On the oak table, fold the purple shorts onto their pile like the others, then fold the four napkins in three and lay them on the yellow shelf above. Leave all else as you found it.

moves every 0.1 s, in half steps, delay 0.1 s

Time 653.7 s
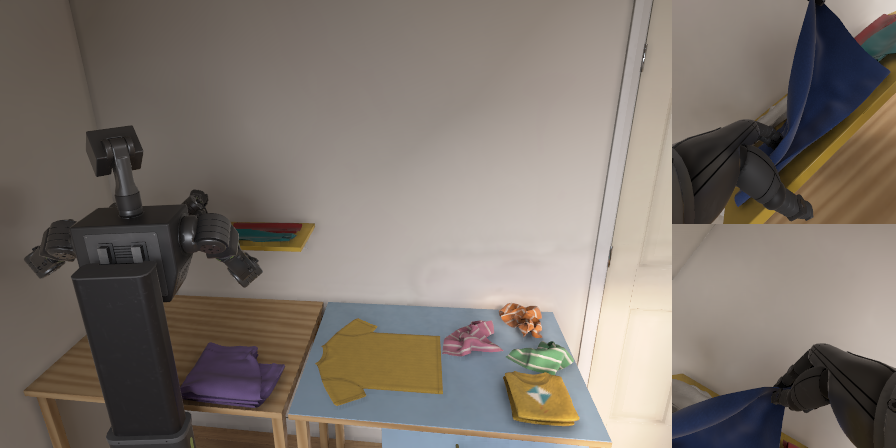C521 R358647701477568570512431571000t512534605i517542605m503539605r489538602l477540592e416683625 L316681699519598511467517407072t512503604i520419605m506418606r492466555l482467550e252663619

L484498498
L484498500
L484498498
L484498498
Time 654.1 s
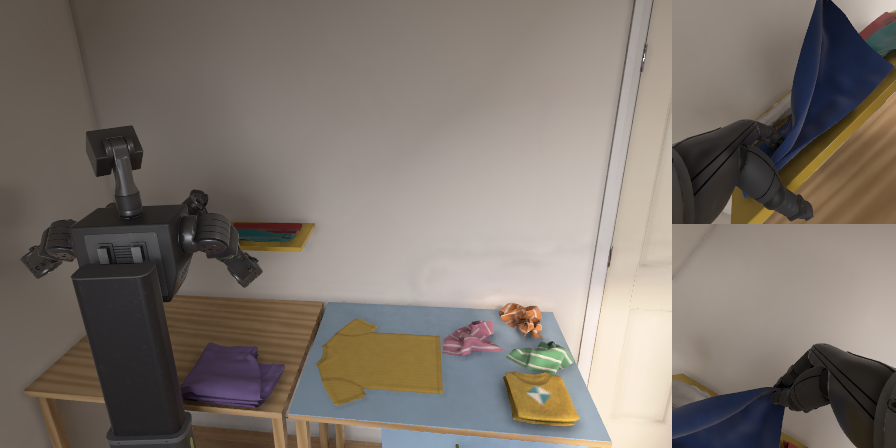C521 R358647701477568570512431571000t512534605i517542605m503539605r489538602l477540592e416683625 L313681699519598511467517407072t512503604i520419605m506418606r492466555l482467550e250663617

L484498498
L488498501
L492500499
hold
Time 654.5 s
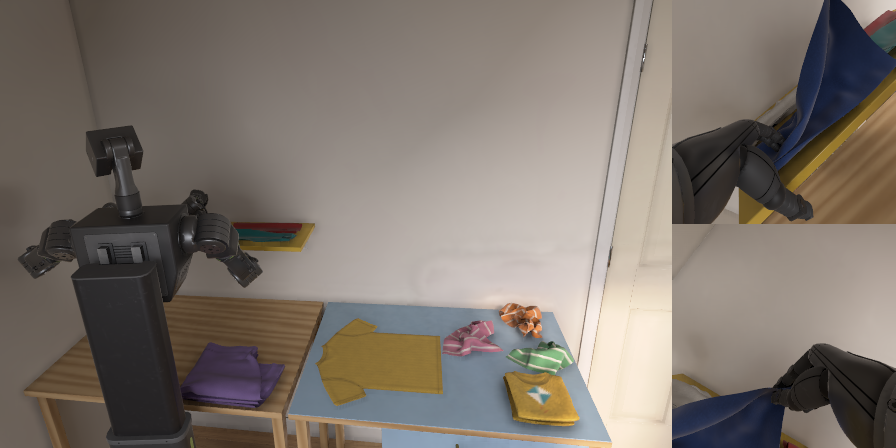C521 R358647701477568570512431571000t512534605i517542605m503539605r489538602l477540592e416683625 L310681700519598511467517407072t512503604i520419605m506418606r492466555l482467550e249662616

hold
hold
R504500496 L502488500t500497500i500503500m500502500
R504502496 L504478502t500492500i500508500m500508500
R506506499498498500500 L504468504t500488500i500512500m500511500
